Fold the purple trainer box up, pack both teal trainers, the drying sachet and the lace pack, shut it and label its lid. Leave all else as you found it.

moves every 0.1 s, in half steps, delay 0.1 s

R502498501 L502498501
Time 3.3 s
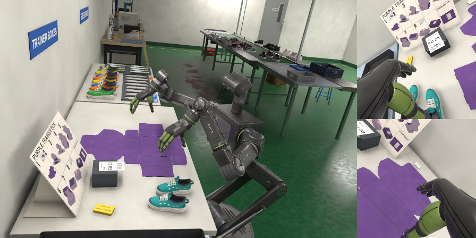C523 R471665639500600500408500460096t515488623i521606624m504606625r487607622l472604602e503661711 L515663540500600500592500539096t515512623i521394624m504394625r487393622l472396602e580668515

R502494501 L502494501
R502486501e500488500 L502486501e500488500
R502472501e500474500 L502474501e500476500
R502460501e500464500 L502462501e500464500
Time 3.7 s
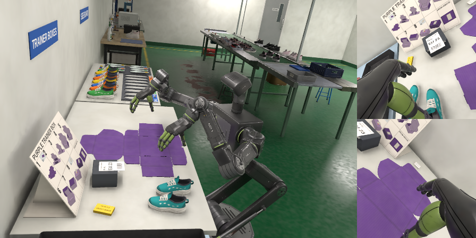C523 R471663639500600500408500460096t515488623i521606624m504606625r487607622l472604602e503660711 L515660540500600500592500539096t515512623i521394624m504394625r487393622l472396602e580667515

R502454501e499460498 L502452501e498458501
R502446501e499454496 L502446501e497452503
R502458501e501462498 L502458501e498460499
R504466501e500468500 L504466501e500468500
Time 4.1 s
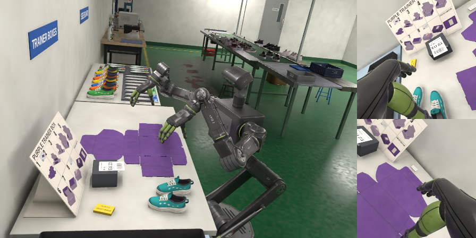C523 R471653639500600500408500460096t515488623i521606624m504606625r487607622l472604602e503651710 L515651540500600500592500539096t515512623i521394624m504394625r487393622l472396602e580658515

R502468501e500468500 L502466501e500470500
R502464501e500466500 L502464501e500468500
R502462501e500466500 L502464501e500466500
R502466501e500468500 L502466501e500468500
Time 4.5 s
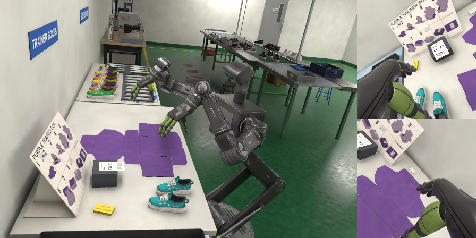C523 R471646639500600500408500460096t515488623i521606624m504606625r487607622l472604602e503643711 L515643540500600500592500539096t515512623i521394624m504394625r487393622l472396602e579650515

R502466501e498470499 L502466501e500468500
R504462501e500464500 L502462501e500464500
R502462501e500464500 L502462501e500464500
R502464501e500468500 L504464501e500468500
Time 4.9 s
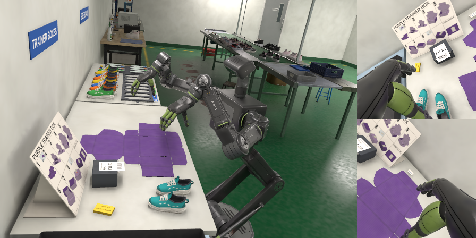C523 R471638639500600500408500460096t515488623i521606624m504606625r487607622l472604602e503636711 L515636540500600500592500539096t515512623i521394624m504394625r487393622l472396602e580643515

R502466501e498470499 L504466501e500470500
R504460501e500462500 L502460501e500464500
R502462501e500462500 L502462501e500464500
R502462501e500464500 L502462501e500464500
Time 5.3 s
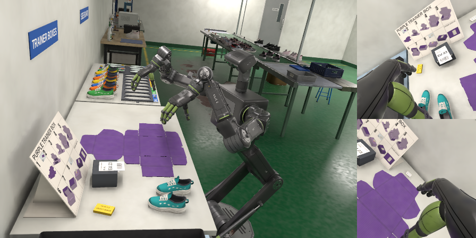C523 R471631639500600500408500460096t515488623i521606624m504606625r487607622l472604602e503628711 L515628540500600500592500539096t515512623i521394624m504394625r487393622l472396602e580635515

R502464501e498466499 L502464501e500466500
R504468501e499468502 L504470501e502468499
R504480501e501478504 L504482501e503480497
L502494501
